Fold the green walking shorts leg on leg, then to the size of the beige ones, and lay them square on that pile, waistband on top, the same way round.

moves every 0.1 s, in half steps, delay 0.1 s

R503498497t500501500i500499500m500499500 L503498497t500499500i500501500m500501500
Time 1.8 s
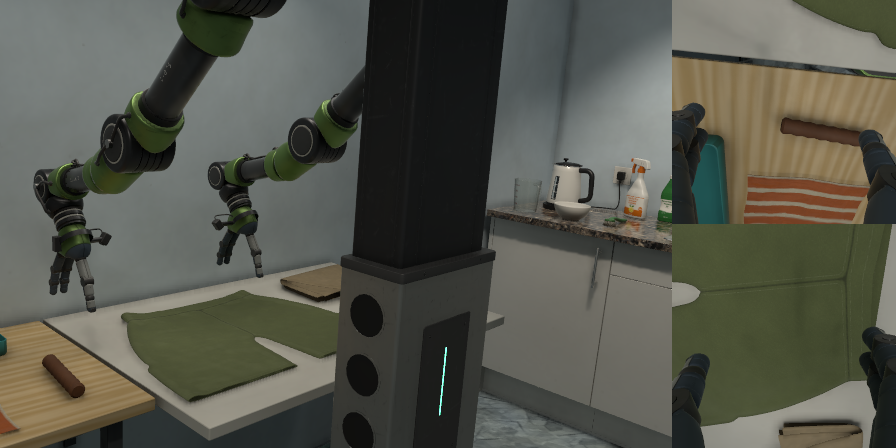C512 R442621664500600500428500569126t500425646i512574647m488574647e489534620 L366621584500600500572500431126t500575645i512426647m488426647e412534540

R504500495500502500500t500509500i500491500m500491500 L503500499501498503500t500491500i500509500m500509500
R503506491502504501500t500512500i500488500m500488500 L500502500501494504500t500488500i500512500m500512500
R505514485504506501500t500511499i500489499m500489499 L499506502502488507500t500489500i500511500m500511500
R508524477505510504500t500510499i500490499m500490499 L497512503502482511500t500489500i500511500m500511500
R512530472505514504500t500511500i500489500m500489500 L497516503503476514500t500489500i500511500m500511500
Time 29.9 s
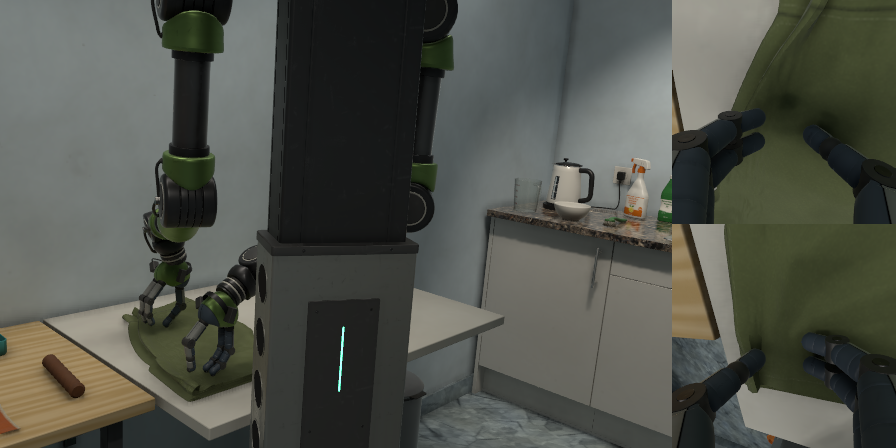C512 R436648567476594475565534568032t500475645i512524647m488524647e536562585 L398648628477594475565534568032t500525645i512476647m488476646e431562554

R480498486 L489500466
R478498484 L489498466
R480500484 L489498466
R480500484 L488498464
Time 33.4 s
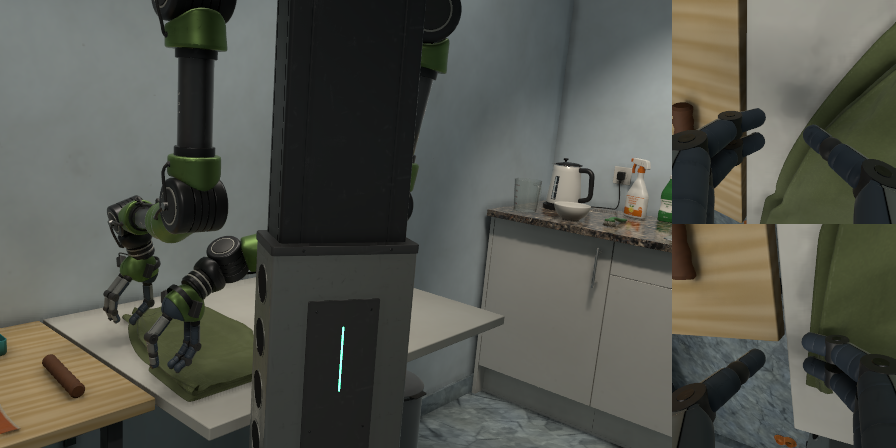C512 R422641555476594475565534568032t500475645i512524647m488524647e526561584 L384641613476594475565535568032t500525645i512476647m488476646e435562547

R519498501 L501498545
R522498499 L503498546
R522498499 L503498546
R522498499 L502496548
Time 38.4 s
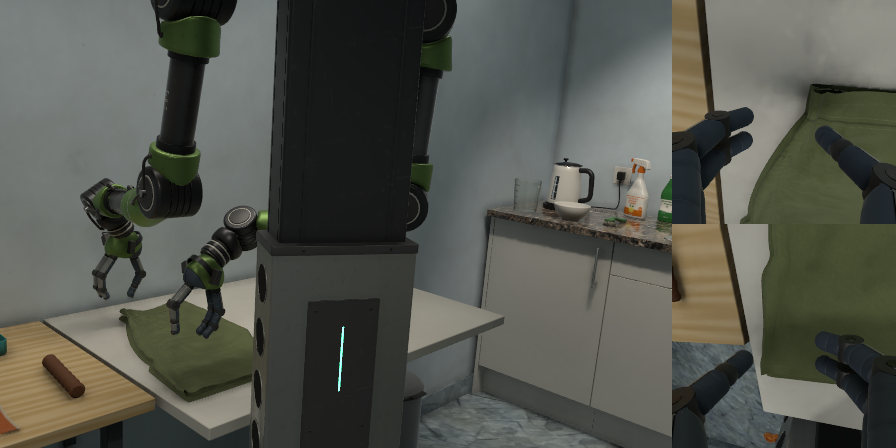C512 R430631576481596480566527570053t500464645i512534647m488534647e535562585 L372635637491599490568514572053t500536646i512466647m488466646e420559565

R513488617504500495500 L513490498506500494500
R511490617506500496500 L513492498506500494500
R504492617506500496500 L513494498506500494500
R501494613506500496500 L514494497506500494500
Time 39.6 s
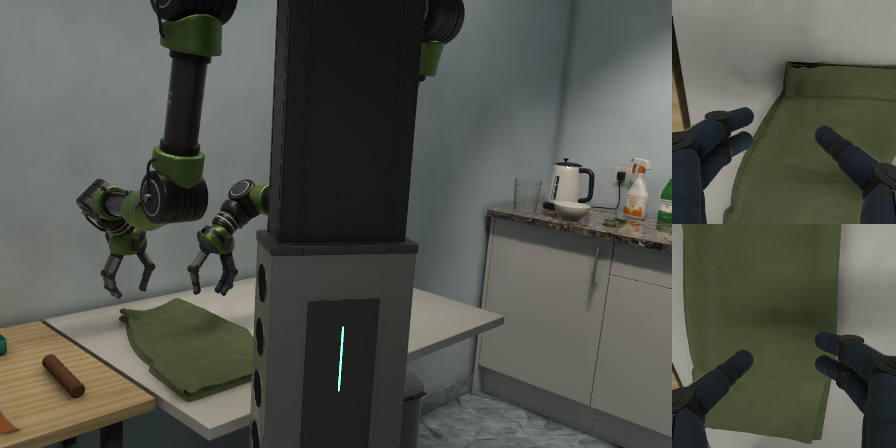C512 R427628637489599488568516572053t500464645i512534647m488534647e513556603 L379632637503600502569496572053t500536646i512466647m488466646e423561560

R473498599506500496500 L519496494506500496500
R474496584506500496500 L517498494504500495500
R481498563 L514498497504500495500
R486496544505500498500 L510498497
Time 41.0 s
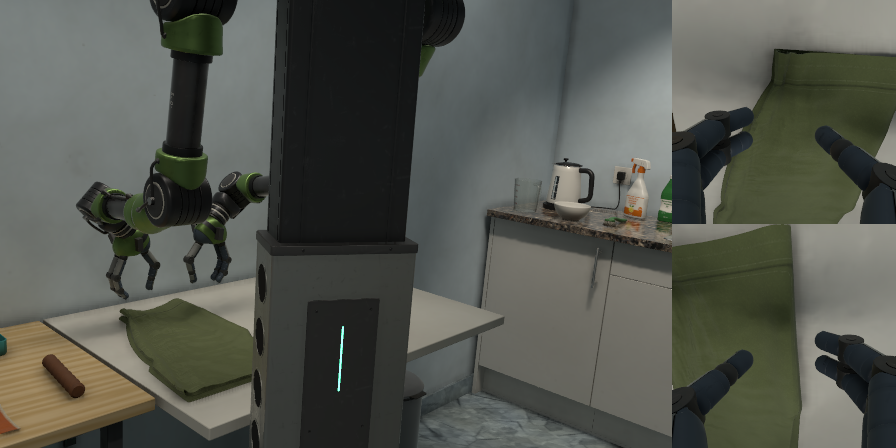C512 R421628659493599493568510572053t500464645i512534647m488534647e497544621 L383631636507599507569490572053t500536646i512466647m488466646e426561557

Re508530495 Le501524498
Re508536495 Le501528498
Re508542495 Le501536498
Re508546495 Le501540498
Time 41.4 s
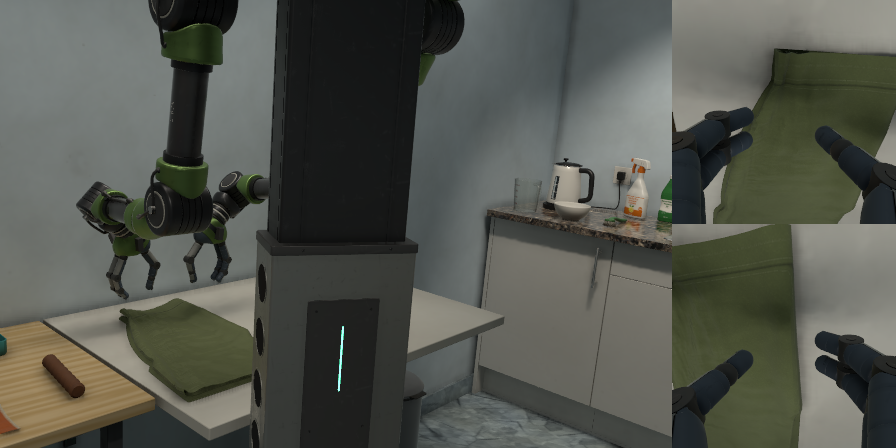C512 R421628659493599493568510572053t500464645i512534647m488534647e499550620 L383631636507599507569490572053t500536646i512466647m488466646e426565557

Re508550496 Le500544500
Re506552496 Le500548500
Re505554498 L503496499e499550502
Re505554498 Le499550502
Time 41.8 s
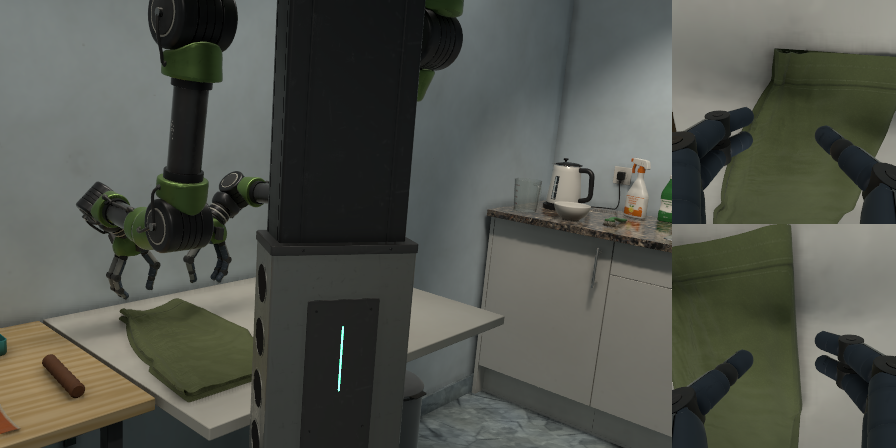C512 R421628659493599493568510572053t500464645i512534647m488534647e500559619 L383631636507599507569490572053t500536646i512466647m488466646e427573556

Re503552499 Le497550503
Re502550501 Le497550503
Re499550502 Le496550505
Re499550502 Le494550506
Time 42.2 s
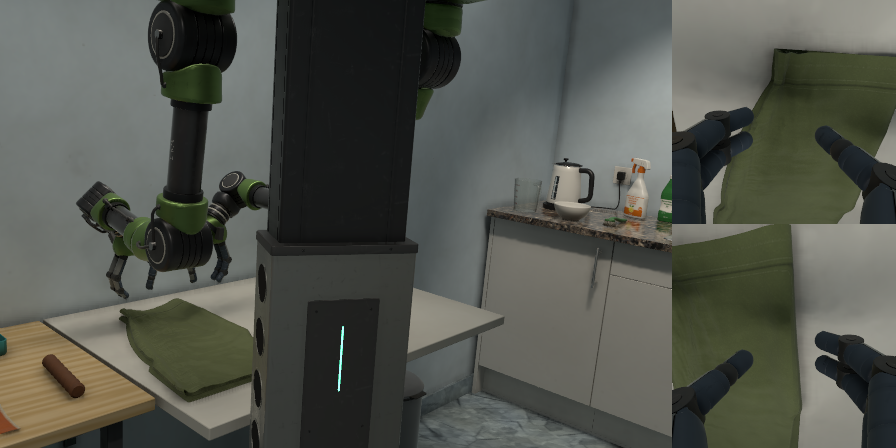C512 R421628659493599493568510572053t500464645i512534647m488534647e501571618 L383631636507599507569490572053t500536646i512466647m488466646e427584556

Re499550504 Le494550506
Re499548504 Le493550508
Re496546505 L503500499e493548508
Re496540505 Le493542508
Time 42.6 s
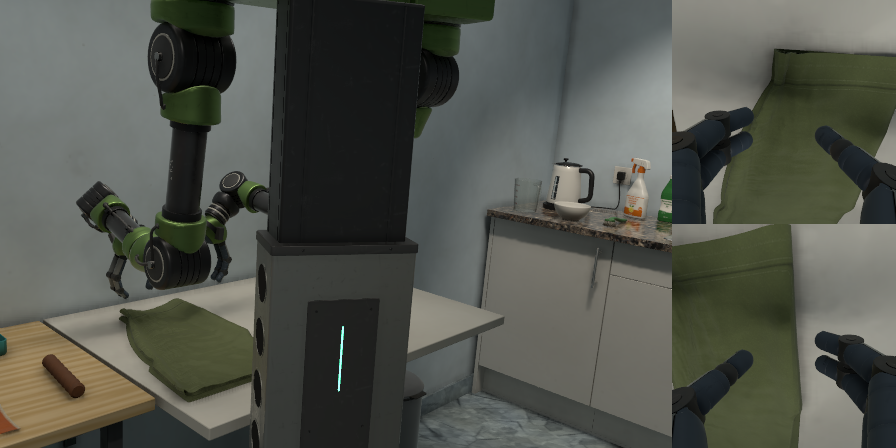C512 R421628659493599493568510572053t500464645i512534647m488534647e501578618 L383631636507599507569490572053t500536646i512466647m488466646e426591557

Re496532505 Le493534508
R503500499e496526505 Le494528506
Re496520505 Le494522506
L503500499
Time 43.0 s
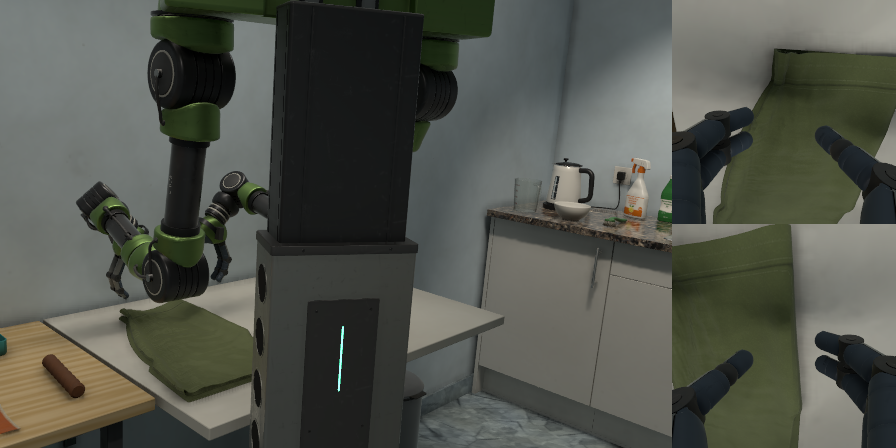C512 R421628659493599493568510572053t500464645i512534647m488534647e501584618 L383631636507599507569490572053t500536646i512466647m488466646e425598558

Re499510504 Le497512503
hold
hold
hold
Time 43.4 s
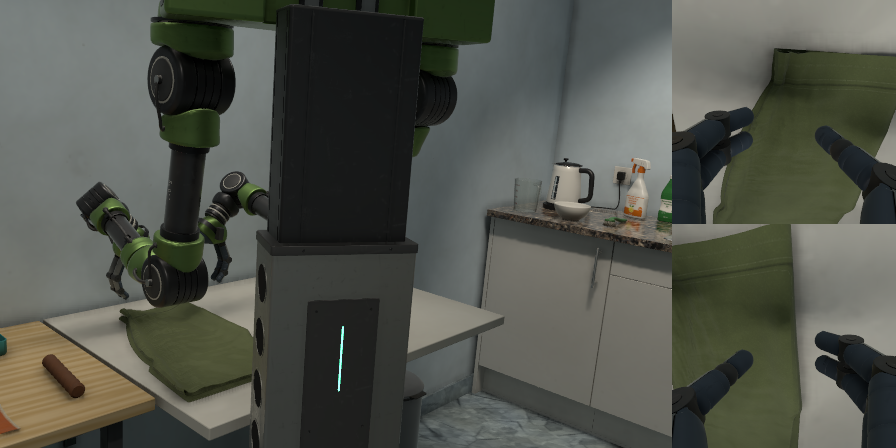C512 R421628659493599493568510572053t500464645i512534647m488534647e500587618 L383631636507599507569490572053t500536646i512466647m488466646e425600558

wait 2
R504500501 L502500501 B500500501
R505500504499502502500 L503500503 B499500503
R507500505 L506498506500502500500 B499499505
R511498506500504500500 L507498509500504500500 B499498506
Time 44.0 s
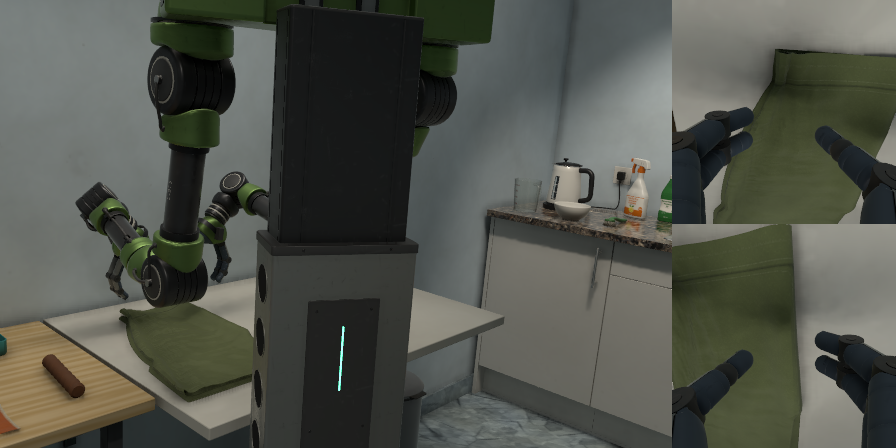C512 R420628659493599492568511572053t500464645i512534647m488534647e500587618 L383631636507599507568490572053t500536646i512466647m488466646e425600558

R512498509500504500500 L510498514 B499498508
R515498512500506500500 L510498519500504500500 B498498510
R516500514500506500500 L511498521500506500500 B498497512
R518498515500506500500 L513498524500506500500 B498496513
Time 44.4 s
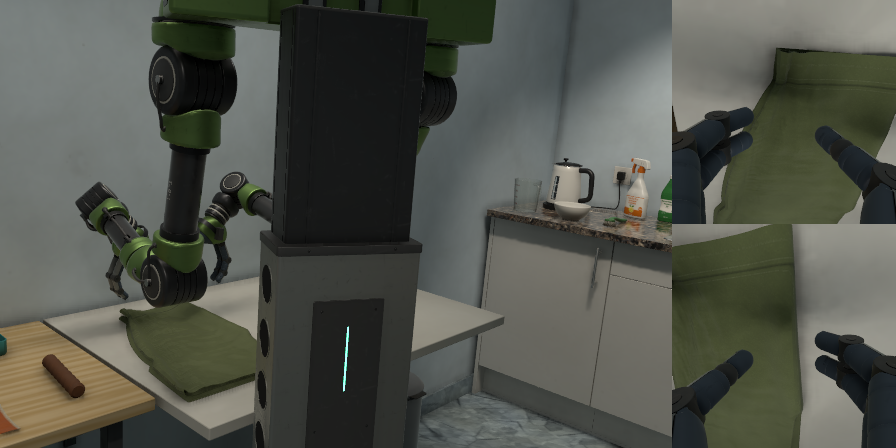C512 R420628659493599492569511572053t500464645i512534647m488534647e501587619 L383631635507599507568490573053t500536646i512466647m488466646e424600558

R519498518500506500500 L513498528502508501500 B498496515
R522498521500508500500 L516498531502508501500 B498496516
R523500523500508500500 L517500534500508500500 B497496518
R523500523500508500500 L517500536500508500500 B497496519
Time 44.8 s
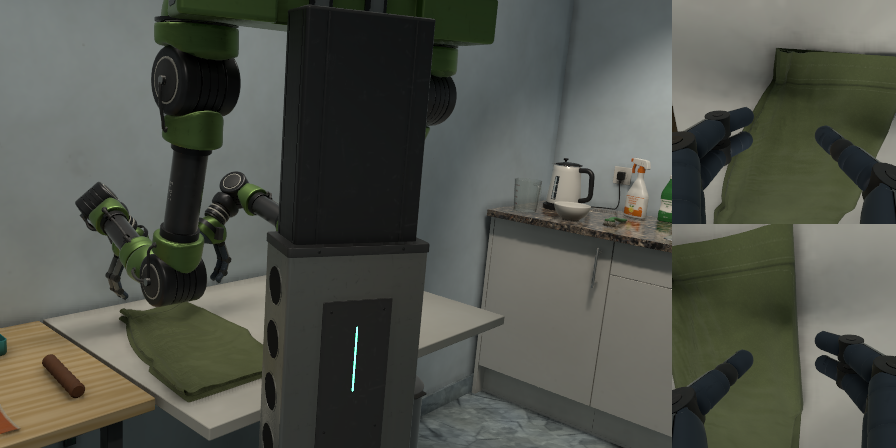C512 R420628659493599492568511572053t500464645i512534647m488534647e501588620 L383631635507599507568490572053t500536646i512466647m488466646e424600557

R525500524500508500500 L518498538500510500500 B497496520
R527498525502510501500 L518498538500510500500 B497495521
R528498529502510501500 L519498541500510500500 B496494522
R530498530500512500500 L521498542500510500500 B496494522
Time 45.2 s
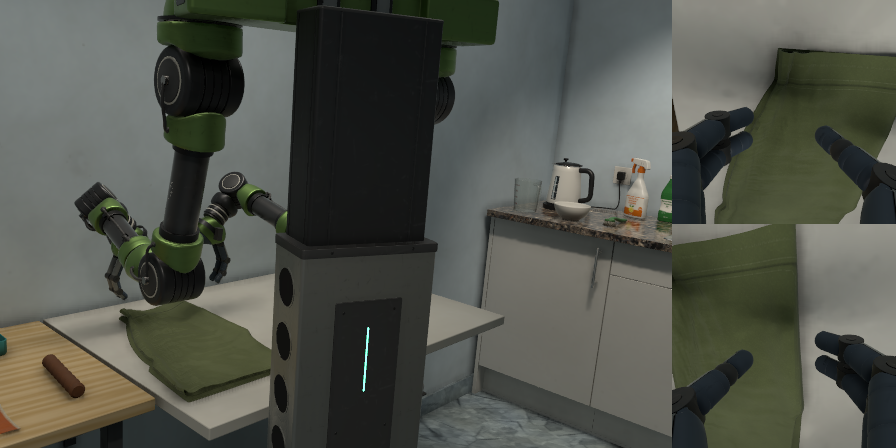C512 R420628658493599492568511573053t500464645i512534647m488534647e501588620 L383631635507599507568490573053t500536646i512466647m488466646e424599557

R531498531500512500500 L522498544502512501500 B497495523
R531500531500512500500 L522498546502512501500 B497495524
R531500532500512500500 L521498548500512500500 B496494525
R531500532500512500500 L521498548500512500500 B496494525
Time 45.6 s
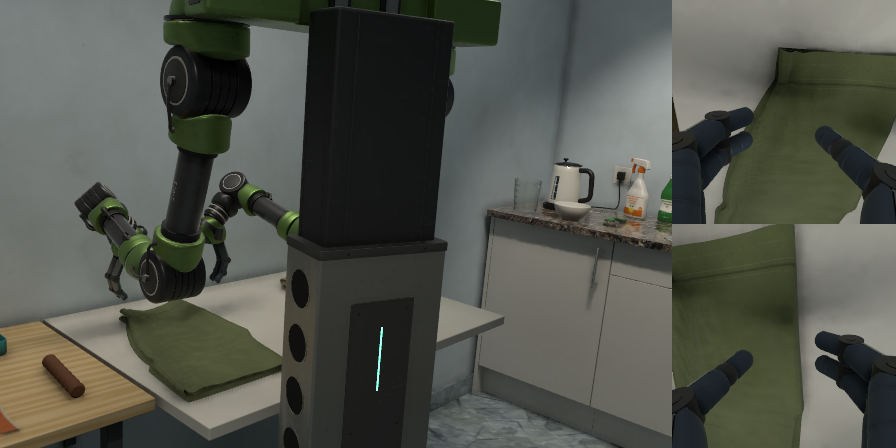C512 R420628658493599492568511572053t500464645i512534647m488534647e502589621 L383632635507599507568490572053t500536646i512466647m488466646e424598556

R533498531500512500500 L523498547500512500500 B496494525
R533498531500510500500 L523498547502512501500 B496494524
R531498531500510500500 L522498546502510501500 B496494524
R531498531500512500500 L521498548502510501500 B496494524
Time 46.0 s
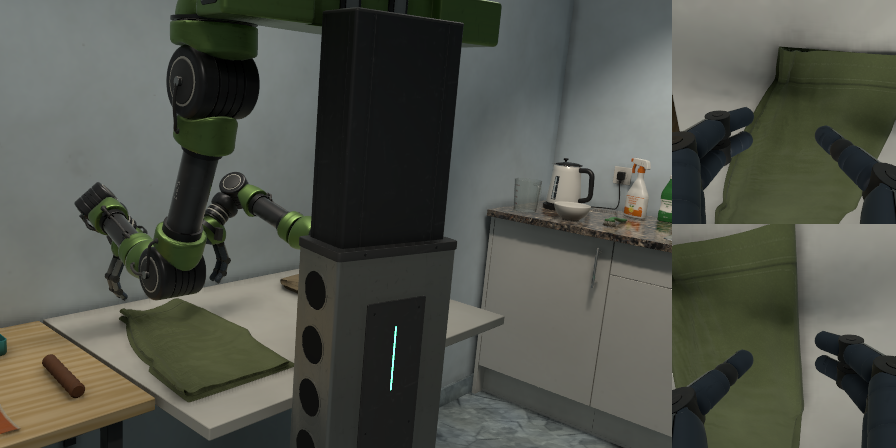C512 R420628658493599492568511573053t500464645i512534647m488534647e503590622 L383631635507599507568490572053t500536646i512466647m488466646e424596555

R530498530500512500500 L522498546500510500500 B496494524
R530500530500512500500 L520498545500512500500 B497495523
R530498530502510501500 L520498544500512500500 B497495523
R526498529502510501500 L518500543500510500500 B497495522
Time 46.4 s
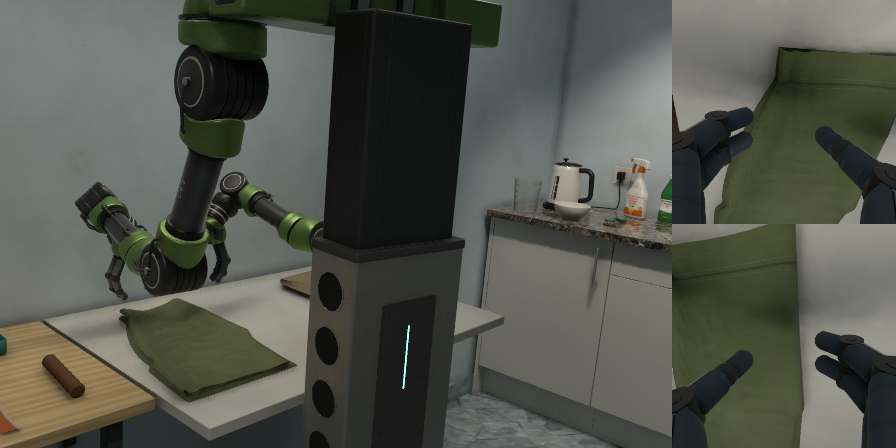C512 R420628658493599492568511572053t500464645i512534647m488534647e503591623 L383631635507600507568490573053t500536646i512466647m488466646e425594555

R526498529500510500500 L519498541500510500500 B497495521
R525498526500510500500 L519498537502510501500 B497495519
R525500524500508500500 L517498536502510501500 B497495518
R522500521500508500500 L516498531500508500500 B497496517
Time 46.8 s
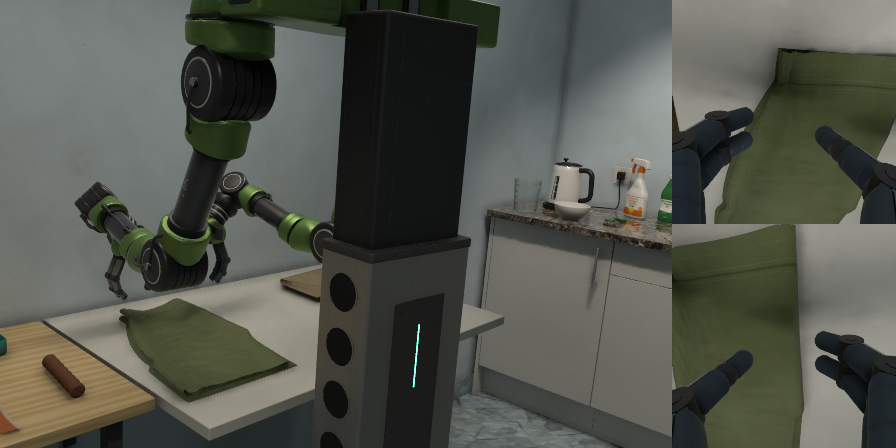C512 R420628658492599492568511572053t500464645i512534647m488534647e503592624 L383631635507599507568490572053t500536646i512466647m488466646e425592555

R520500520500508500500 L514496531500506500500 B497496516
R518498519501508498500 L511498528500506500500 B498497515
R517498517501506498500 L511500523500506500500 B498497513
R514498514500504500500 L510500521500506500500 B498497511
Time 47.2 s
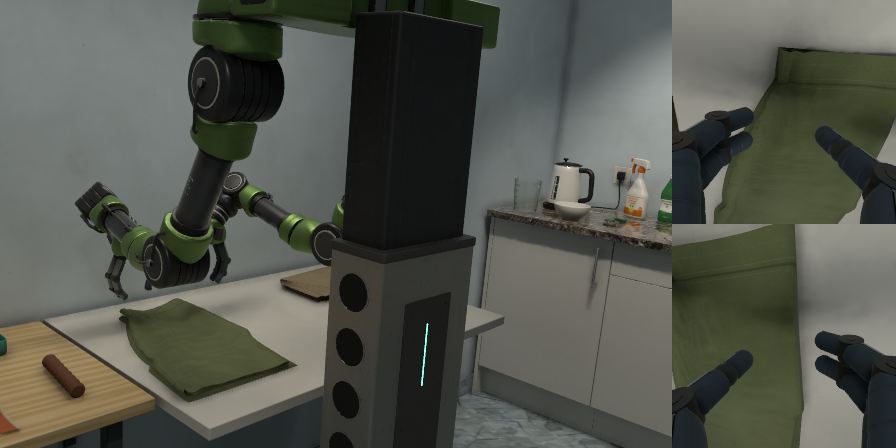C512 R420628658493599492568511572053t500464645i512534647m488534647e504592624 L383631635507600507568490573053t500536646i512466647m488466646e426590555

R513500511500504500500 L508498518 B498498509
R512498509 L509498516502504501500 B499498508
R508498507500504500500 L507498511 B499499506
R507498505 L504498508 B500499504
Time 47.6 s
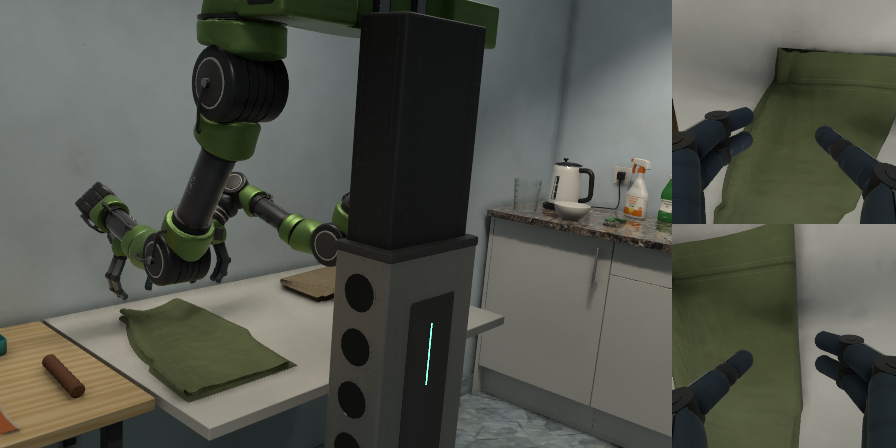C512 R420628658493599492568511573053t500464645i512534647m488534647e504593625 L383631635507599508568490573053t500536646i512466647m488466646e426589556

L503498503500502500500
hold
hold
L503498499
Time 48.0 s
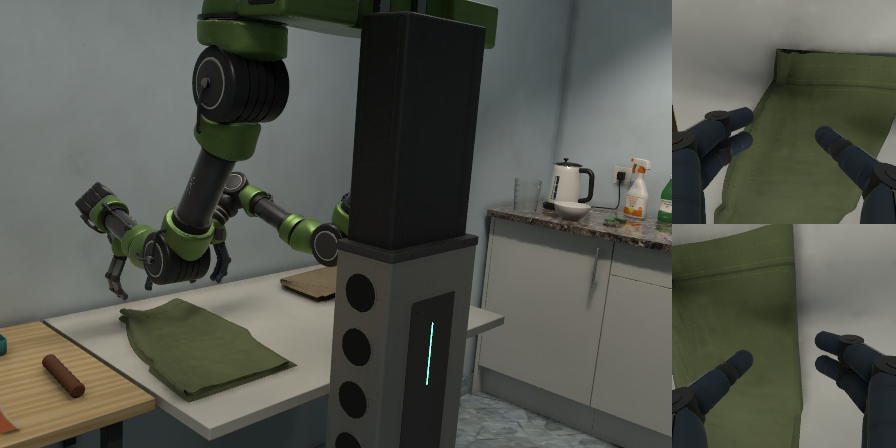C512 R420628659493599492568511572053t500464645i512534647m488534647e504593625 L383631635507599507568490572053t500536646i512466647m488466646e426588556

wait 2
R497500503t500502500i500498500m500498500 L499500502t500498500i500502500m500502500
R491502507t500510499i500492499m500492499 L496500505t500490498i500508499m500507499
R482504515t500504500i500497500m500497500 L495502509t500496500i500503500m500503500
R476508519t500512497i500490498m500490498 L491504512499500502500t500488497i500509498m500509498
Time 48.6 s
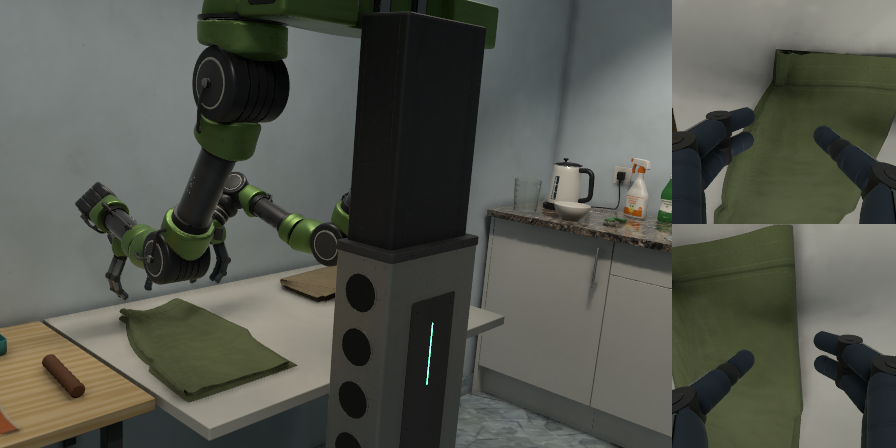C512 R420628659493599492568511572048t500468645i512532647m488532647e503593625 L383631636507599507569490572047t500533645i512468647m488468646e426588556

R472512524503500499500t500497500i500501500m500501500 L491508514t500503501i500498501m500499501
R470516525t500496501 L489512517t500504501i500497501m500498501
R470518525 L489514517499500502500i500496501
R470522523503500499500 L489516517
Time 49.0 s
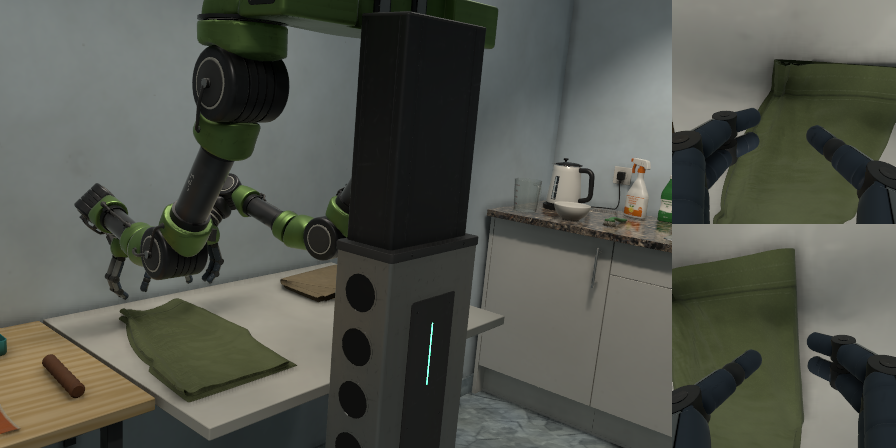C512 R415630663494600493568510572042t500470645i512529646m488529646e499590629 L381633638506600507569491572042t500530645i512471647m488470647e424586559

R473524522 L491518514497500501500
R474524520 L491518514
R476526519502500501500 L493520512
R479526518503500499500 L494522511499500502500
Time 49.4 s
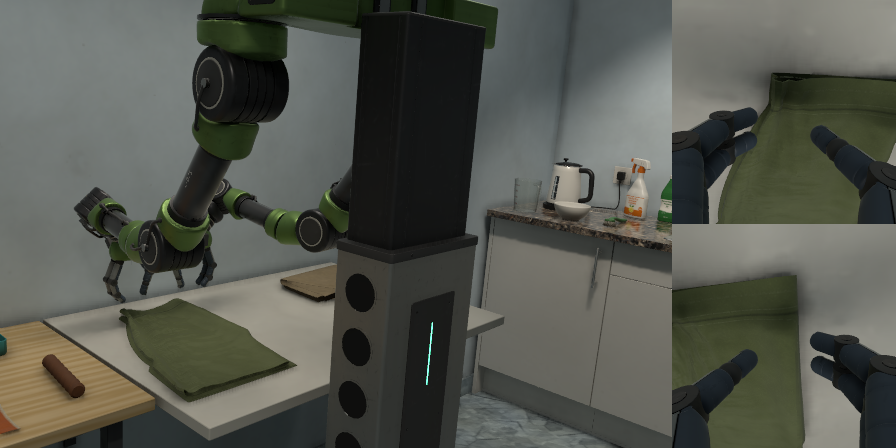C512 R409635668494600493568509572045t500468646i512530646m488530646e493585633 L379637642506600506569492572046t500532646i512469647m488469647e422583562

R482528515 L494524511
R483528513503500499500 L495524509
R483532511 L497528508
R484534509 L497530508
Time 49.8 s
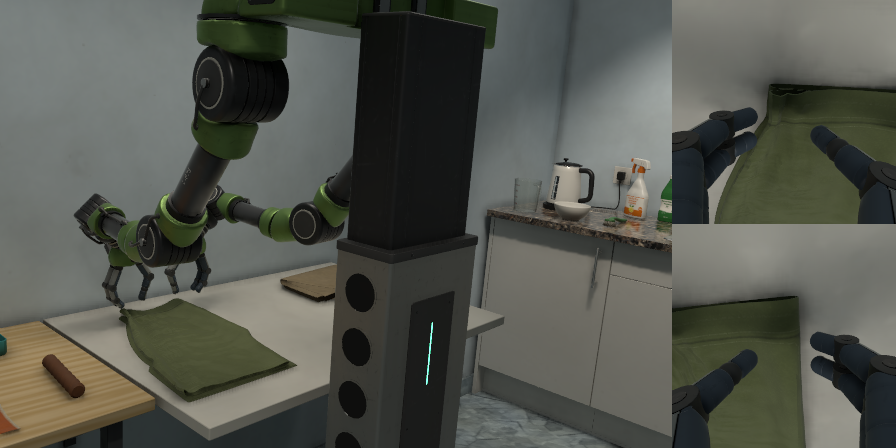C512 R406640671495600494568507573045t500468646i512530646m488530646e490583635 L377641644505600505569493572046t500532646i512469647m488469647e421582564

R488538509 L497534508
R491538507 L498536506
R494538504 L499536502
R497532501 L500532500
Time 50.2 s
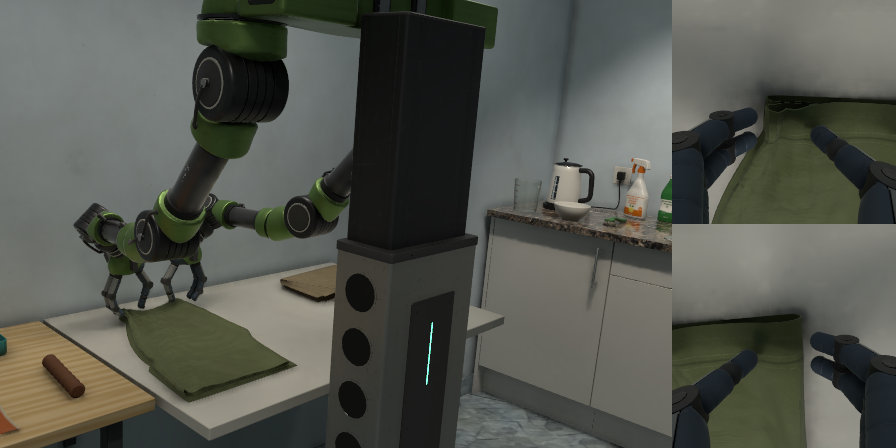C512 R403648673496600495568507573045t500468646i512530646m488530646e486579638 L377648645505600505569493572046t500532646i512469647m488469647e419580566

R501526498 L501524498
R503518497 L503518499
hold
R503504499t500499500
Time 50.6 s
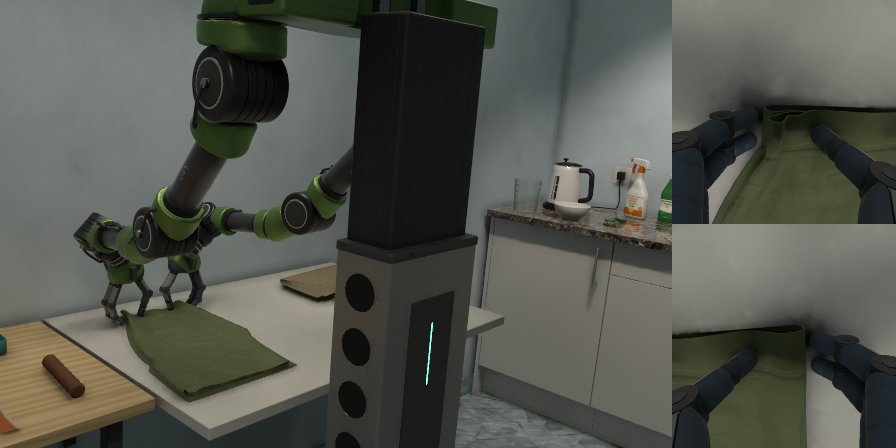C512 R402652673495600495568507573045t500468645i512530646m488530646e485578638 L376652645505600505569493572046t500532646i512469647m488469647e418579567

L503504497
hold
hold
R501504496500500500500t500504500i500496500m500496500 L504504499t500495500i500505500m500505500
R499504496499500502500 L506504500501500498500
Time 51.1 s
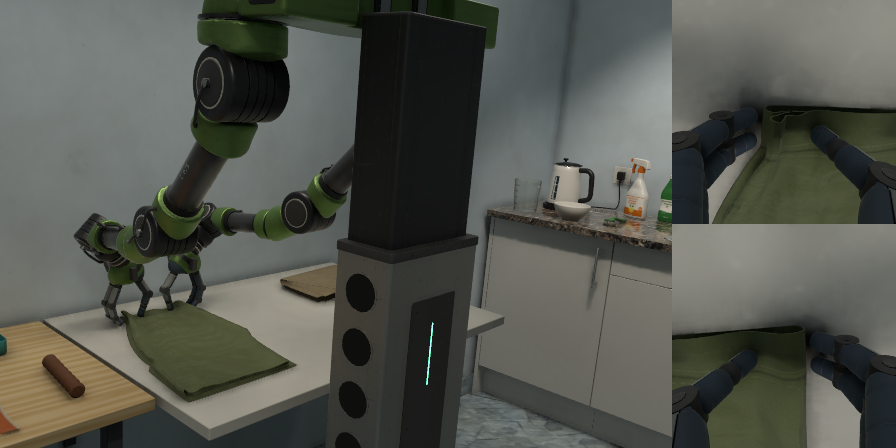C512 R402652673495600495568507573045t500468645i512530646m488530646e485578639 L376652646505600506569493572046t500532645i512469647m488469647e418579567

R498504493497500503500t500505500i500496500m500496500 L506504502t500495500i500505500m500505500
R498504493t500504500i500496500m500496500 L506504502503500497500t500495500i500505500m500505500
R498504493497500501500t500504500i500496500m500496500 L506504502t500495500i500505500m500505500
R498504493497500501500t500504500i500496500 L506504502t500495500i500505500m500505500
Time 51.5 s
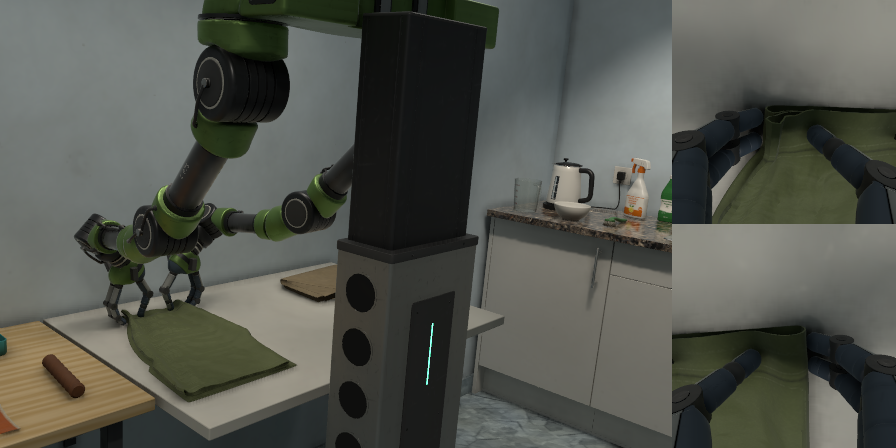C512 R402652672493600493568509573037t500472645i512526646m488526646e485578639 L377652646506600507569491572035t500527646i512475647m488475647e418579567

R498504493t500504500i500496500m500496500 L506504502501500498500t500495500i500505500m500505500
R498504493497500503500t500504500i500496500 L508504503503500497500t500494500i500505500m500505500
R498504493497500503500t500504501i500496501m500496501 L508504503503498497500t500494500i500505500m500505500
R498504493497500503500t500504501i500496501 L506504500503498497500t500494500i500505500m500505500
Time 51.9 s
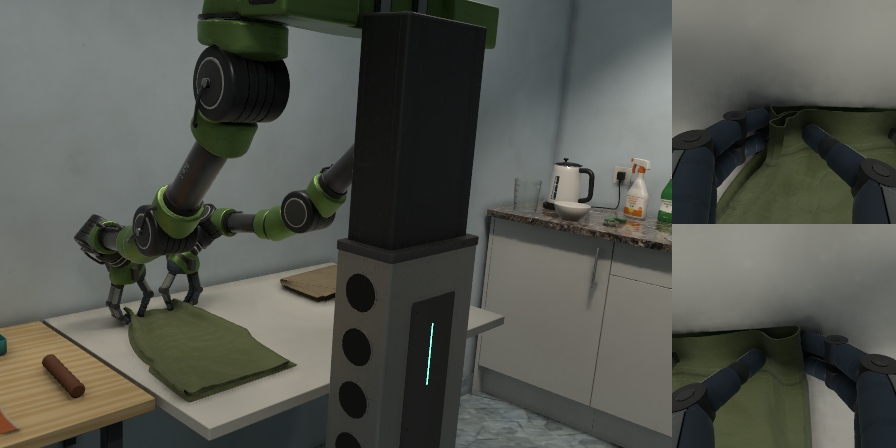C512 R401652672492599492568511572030t500476645i512522646m488523646e485578639 L378652647507599508569489572027t500524646i512480647m488479647e418578567

R498504493497500503500t500505500i500496500m500496500 L506504502504500495500t500494500i500505500m500505500
R498506493494500504500t500506500i500494500m500495500 L506504502504500495500t500494500i500506500m500505500
R498506493494500506500t500506500i500494500m500495500 L506504502504500495500t500494500i500506500m500505500
R498506493494500506500t500506500m500495500 L506504502506500494500t500499500i500506500m500506500
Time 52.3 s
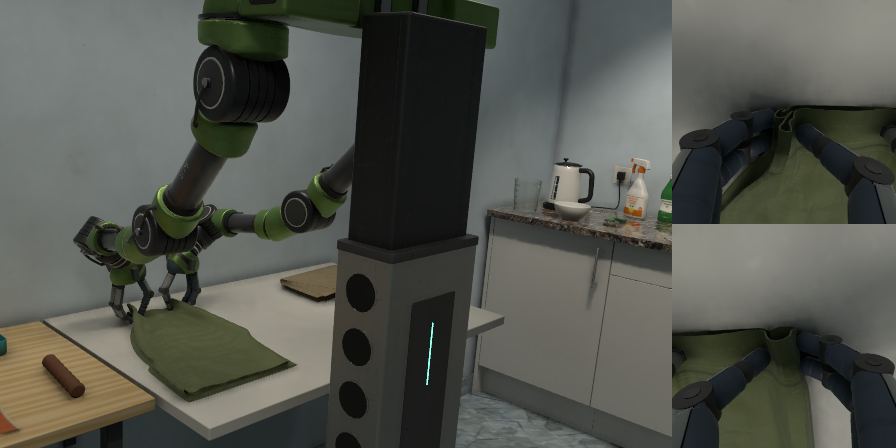C512 R400652671490599490568514572022t500480646i512518647m488520646e485578639 L379652648510599511568485572017t500518646i512485647m488484647e417578567

R500506494491500507500t500506499i500494499m500495500 L504504501509500493500t500500499i500507499
R499506496491502507500t500507499i500494499m500495500 L504504499509500493500i500507499m500506499
R501504496494502506500t500506500i500495500 L504504499i500507499m500506499
R501504496t500501500i500495500m500496501 L506502500503500497500i500506500m500505500
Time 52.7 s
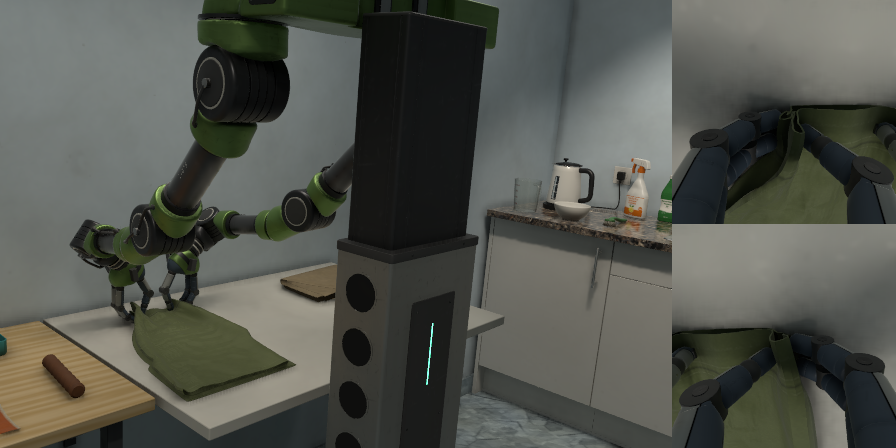C512 R399652670486598485567521571011t500486646i512512647m488515646e485577640 L379652648514598515567479571012t500519646i512491647m488488647e416578567

Ri500494499 L504502499i500506499m500505500
Rt500500499i500493499m500495500 Lt500499500i500507499m500505500
Rm500494499 Lm500506500
Ri500494499
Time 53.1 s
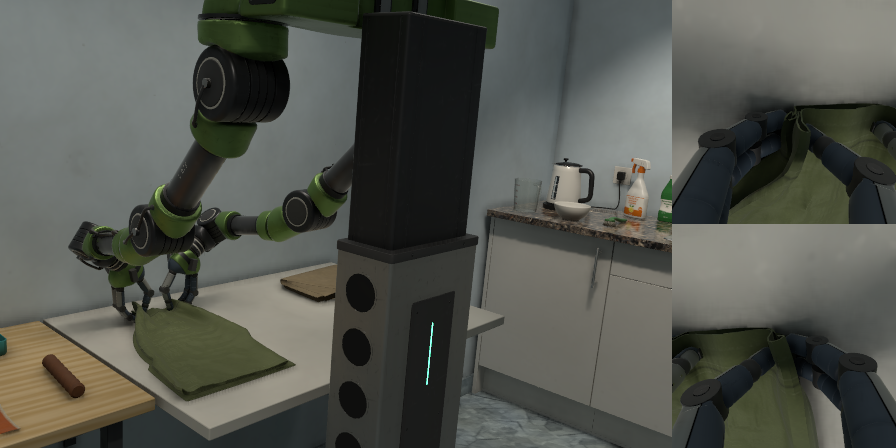C512 R399652670484597484567522571009t500485646i512508647m488513647e485577640 L379653649515597517567477571010t500521646i512495648m488492647e416578566

Ri500494500m500494500 Lt500497499m500506499
Ri500494500 Lt500491497i500506497m500506497
Rt500502499i500494499m500494500 Lt500479492i500515492m500514493
Rt500509497i500493496m500494497 Lt500469485i500523487m500522488
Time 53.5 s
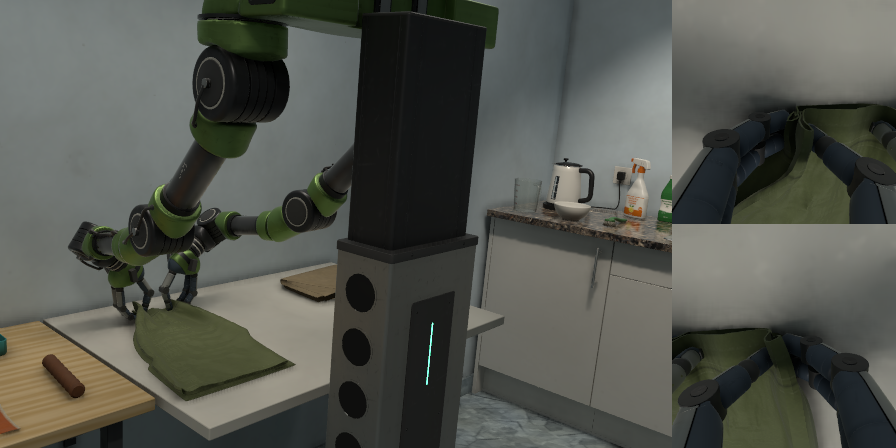C512 R399652670484597484567522571007t500484646i512505648m488510647e486577640 L379653648515597517567477571009t500522646i512497648m488494647e416578566

Rt500521491i500484492m500486493 Lt500468483i500525485m500523487
Rt500531483i500477486m500478488
Rt500532481i500476485m500477487
Rt500531482
hold
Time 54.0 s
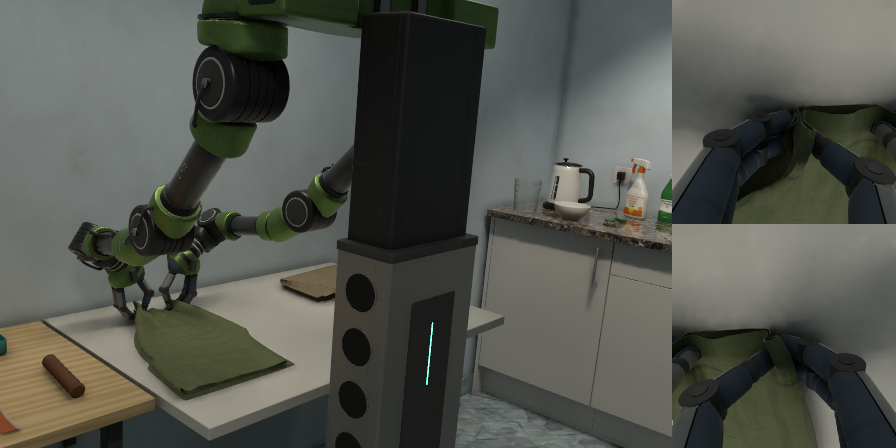C512 R399653670484597484567522571002t500486645i512503647m488507646e486578640 L379653649515597517567477571003t500518645i512498647m488498646e416578566

hold
R503496497 L503494499
R506488496501500503500 L506486496501500503500
R507476492504500506500 L508472495504500506500
R510462489508500507500m500478488 L512462490507500509500
R514450486509500510500 L515450488511500510500
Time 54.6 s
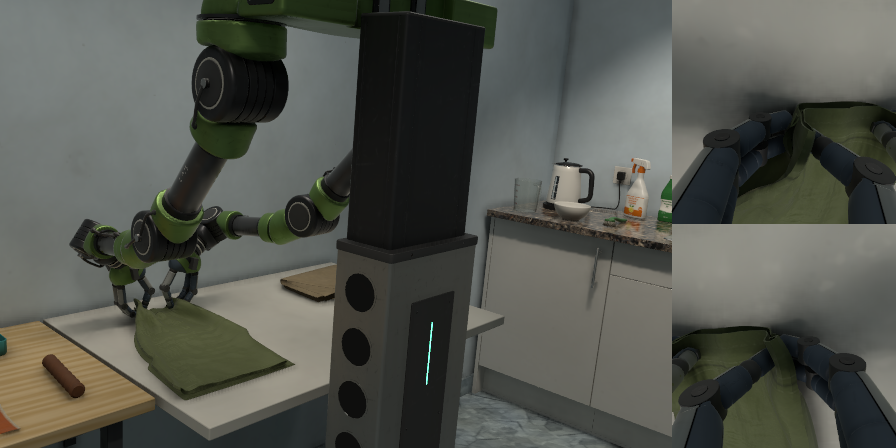C512 R400650670482597486567523571002t500486645i512503647m488507646e488580638 L380650648513597518567478571003t500518645i512498647m488498646e418580564

R516444485512500513500 L516446485512500513500
R519444483513500516500 L517442483514500514500
R519444482515500516500 L519444483515500516500
R521444482515500516500 L519444482515500516500
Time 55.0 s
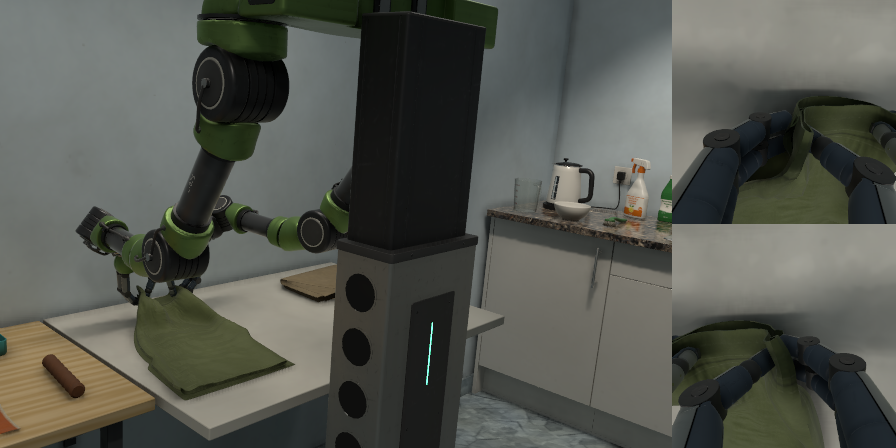C512 R403639667473596494564522573002t500486645i512503647m488507646e498589630 L383639646504596527569478569003t500518645i512498647m488498646e427589555

R522444480517500519500 L522444480517500519500
R523446478517500519500 L523444478517500519500
R523446477517500519500 L525446477517500519500
R525448477517500517500 L525448477517500517500
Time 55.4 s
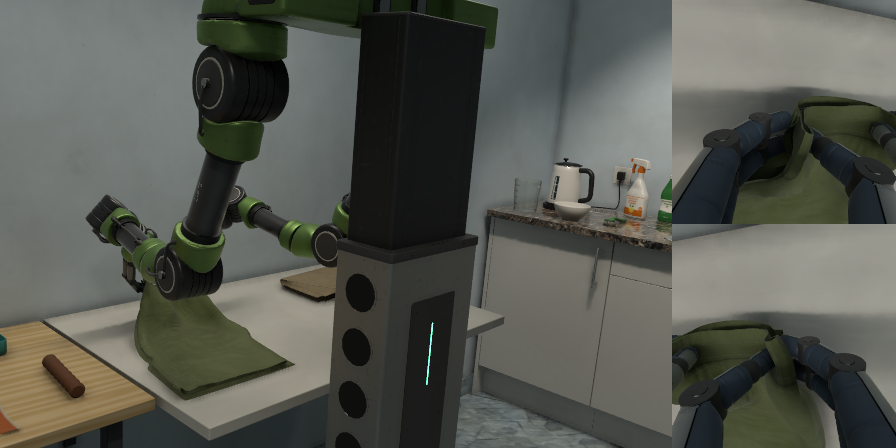C512 R406631664464593503562522575002t500486645i512502647m488507646e504593625 L386631643495593536571479567003t500518645i512498647m488498646e433593549

R525450477517498517500 L526452475517502517500
R529454474517498519500 L527454474517502517500
R529454472515500518500 L529456472517500519500
R532456471517500519500 L532456471517500519500
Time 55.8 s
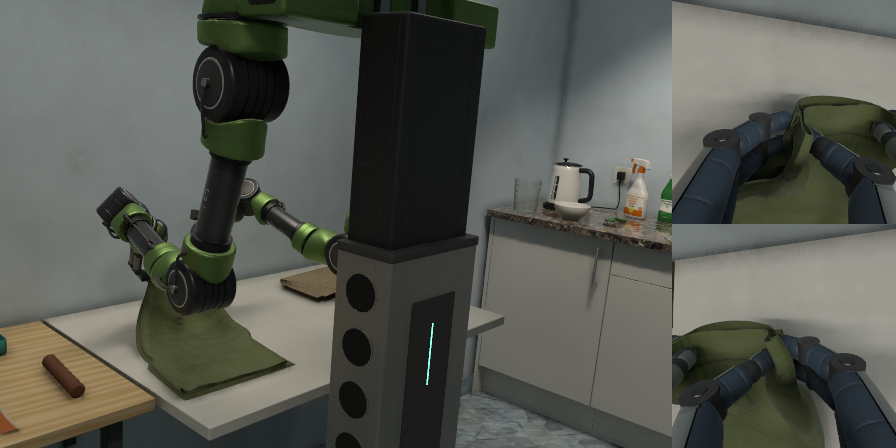C512 R410622660454588513560520578002t500486645i512502647m488507646e513597618 L390622639485588545574479564003t500518645i512498647m488498646e441597541

R532456469517500519500 L534456470517500519500
R535460468517500519500 L535458468517500517500
R535462468517500517500 L535460468515500516500
R532466469515500516500 L534466470515500516500
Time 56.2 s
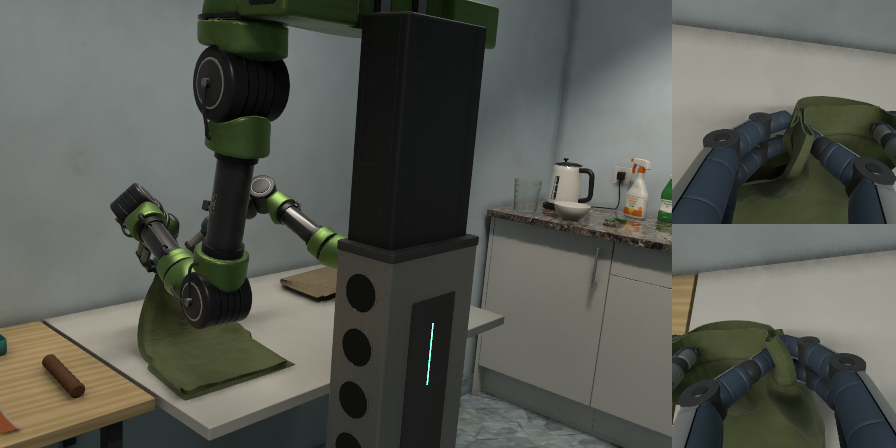C512 R415614655444580521558519579002t500486645i512502647m488507646e522600611 L395614634475580554576481562003t500518645i512498647m488498646e449600532

R530470470513500516500 L531470473513500516500
R526476475510500512500 L525478477511500510500
R519482483507500509500 L519484482508500507500
R512490491 L510490489
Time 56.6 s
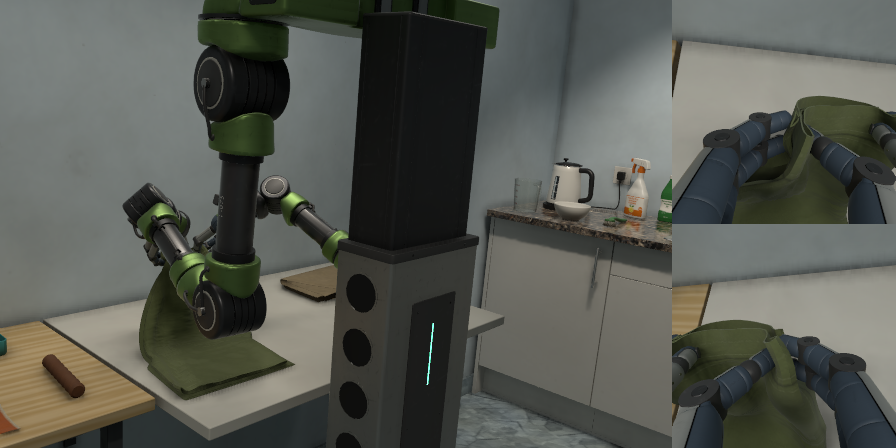C512 R420609650438573528556517581002t500486645i512502647m488507646e531601604 L400609629469574560577483561003t500518645i512498647m488498646e456601524

hold
hold
hold
hold
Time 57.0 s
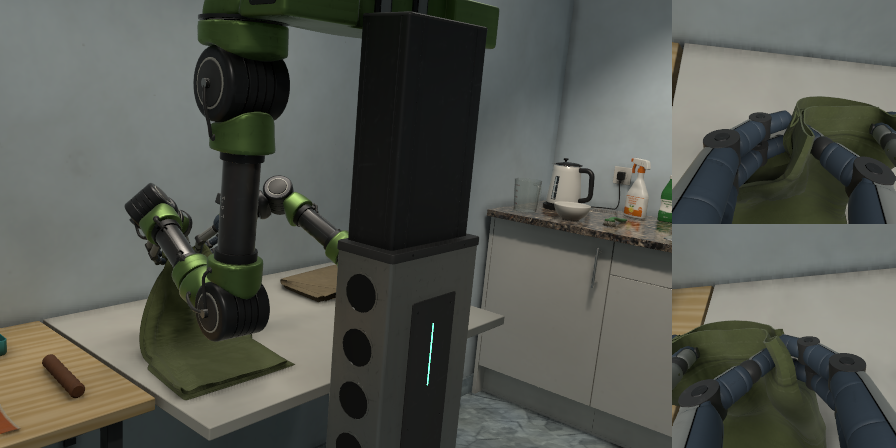C512 R421609650437572528556517581002t500486645i512502647m488507646e533601603 L401608629468573561577483561003t500518645i512498647m488498646e458601522

hold
L503500497
hold
R501498498
L501500498
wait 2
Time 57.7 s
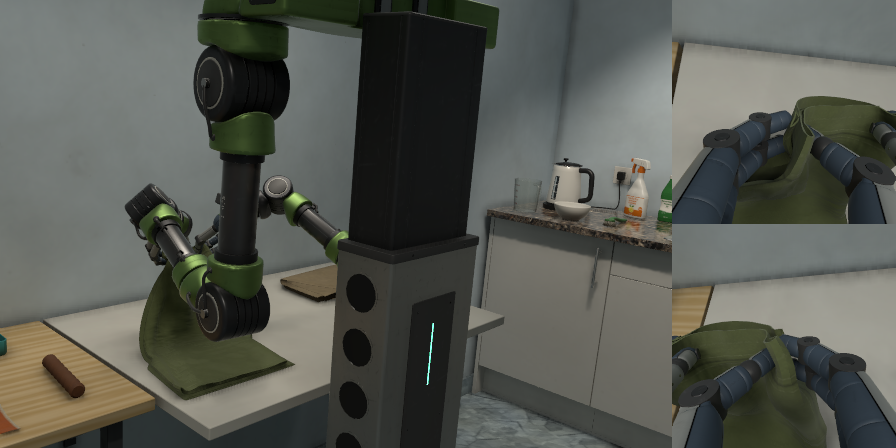C512 R421609650437572528556517581002t500486645i512502647m488507646e533601603 L401609628468573561577483561003t500518645i512498647m488498646e458601522

hold
B498500500
B490500500
B476500500
B461500500
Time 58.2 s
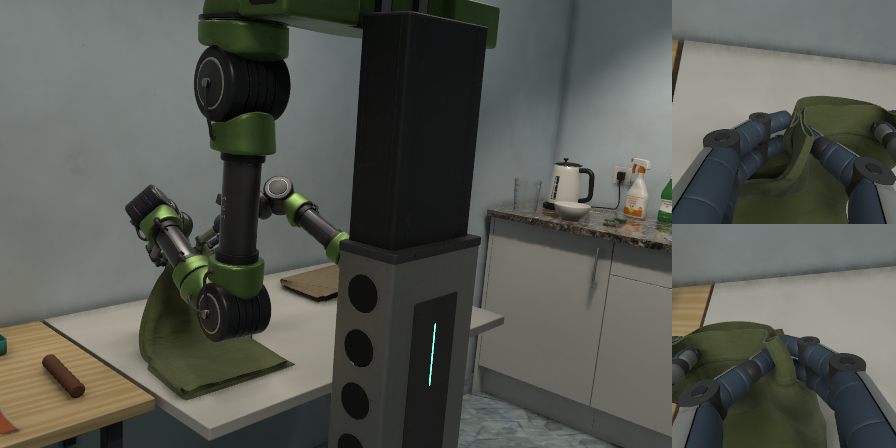C512 R422609648437573528556517581002t500486645i512502647m488507646e534601602 L402609627468573561577483561003t500518645i512498647m488498646e459601521

L510492491501502503500 B449500500
B442500500
B440500500
B443500500
